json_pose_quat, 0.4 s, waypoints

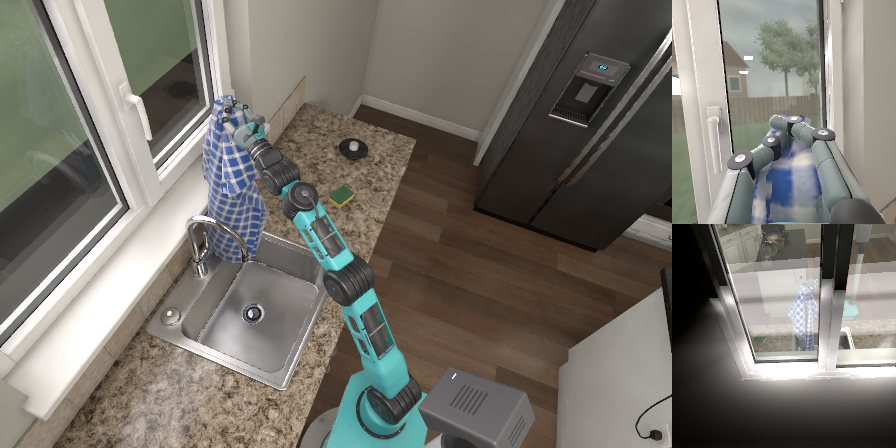R 674 -330 675, 85 -42 32, -44 -90 0, 0, tips 0 0 119, 19 -6 117, 0 14 126, -19 3 122. Camera 182 428 1364, 13 -60 -79, -93 -35 12
{"arm": {"position": [0.674, -0.330, 0.675], "rotation": [0.186, 0.567, -0.133, 0.791], "gripper": 0.000, "thumb": [0.000, 0.000, 0.119], "index": [0.019, -0.006, 0.117], "middle": [0.000, 0.014, 0.126], "ring": [-0.019, 0.003, 0.122]}}

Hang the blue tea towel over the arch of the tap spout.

{"arm": {"position": [0.676, -0.172, 0.669], "rotation": [0.091, 0.695, -0.085, 0.708], "thumb": [0.000, 0.017, 0.108], "index": [0.019, -0.006, 0.118], "middle": [0.000, -0.007, 0.117], "ring": [-0.019, -0.008, 0.117]}}
